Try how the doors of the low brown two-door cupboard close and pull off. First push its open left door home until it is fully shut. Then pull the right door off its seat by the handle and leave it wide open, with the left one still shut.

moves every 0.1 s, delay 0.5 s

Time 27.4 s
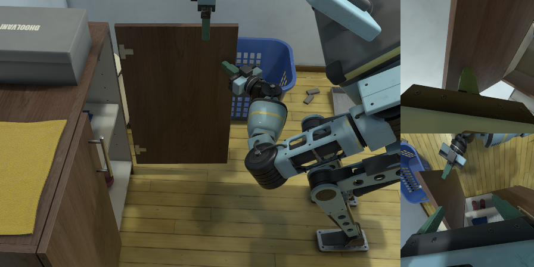C548 R505686520500600501494501400110e548650580 L520743546436502576424500436000e545732429

L514500459500500500540e506499461
L513500462500500500539e508500463
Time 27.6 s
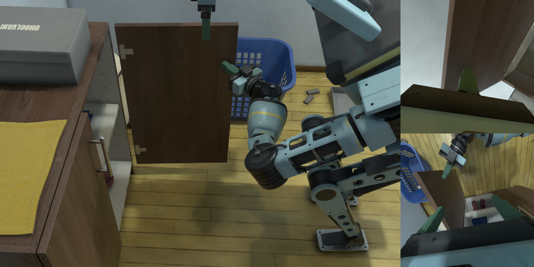C548 R505686520500600501494501400110e548650580 L520743546436502576424500436000e545732429

L511500471e508499471
L506500484e505499485
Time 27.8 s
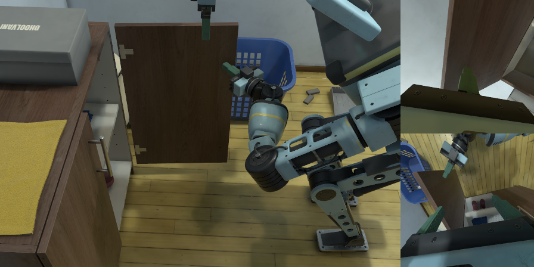C548 R505686520500600501494501400110e548650580 L522743542436502576424500436000e545732427

hold
hold
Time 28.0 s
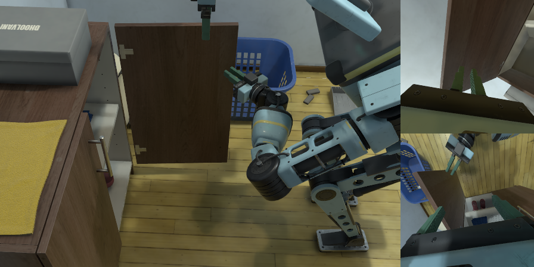C548 R505686520500600501494501400110e548650580 L525743534436502577423500436024e546732420

hold
hold
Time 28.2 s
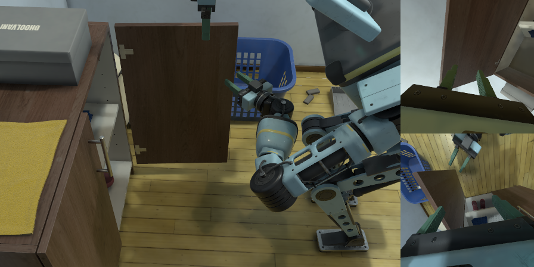C548 R505686520500600501494501400110e548650580 L528743525436502577423500436055e548731409

hold
L500500500
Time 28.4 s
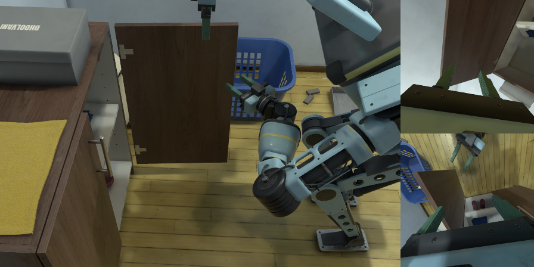C548 R505686520500600501494501400110e548650580 L529743523436502576424500436055e549731407

hold
hold
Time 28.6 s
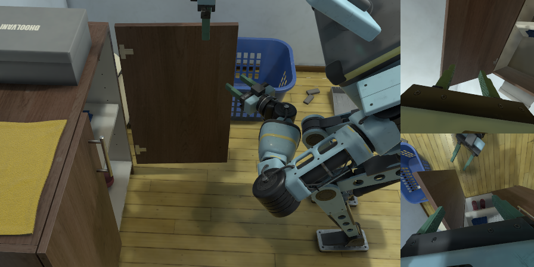C548 R505686520500600501494501400110e548650580 L528743524436502576424500436055e549731407

hold
hold
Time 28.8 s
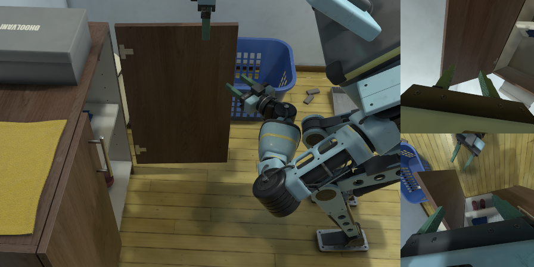C548 R505686520500600501494501400110e548650580 L528743524436502576424500436055e549731407

hold
hold
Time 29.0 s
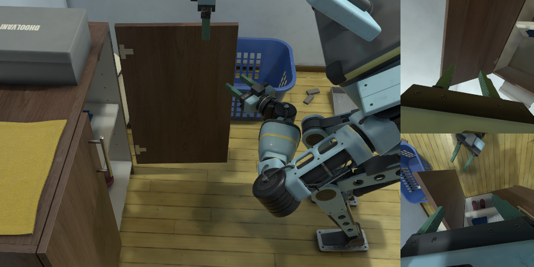C548 R505686520500600501494501400110e548650580 L528743524436502576424500436055e549731407

hold
hold
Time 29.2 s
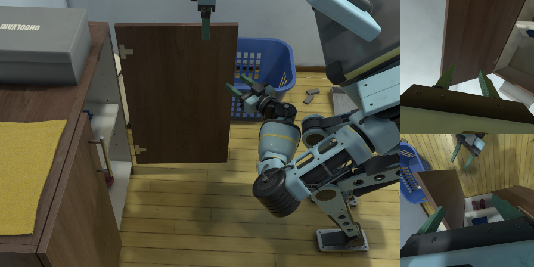C548 R505686520500600501494501400110e548650580 L528743524436502577423500436055e549731407

done
